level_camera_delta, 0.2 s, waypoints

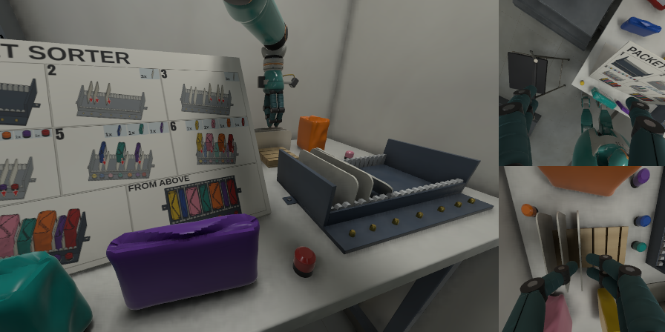R 73 90 564, 2 100 -2, 28 -2 -96, 12, tips 0 -15 145, 12 14 147, -12 14 147. L -404 -152 73, 0 100 1, 71 0 71, 126, tips 0 75 145, 12 -74 147, -12 -74 147. Base. Head -45 24. Camera 205, 0 41 91, 100 0 0

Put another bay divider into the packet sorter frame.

R501505501500500500501t500500500i500501500m500500500 L500500500 B500500500
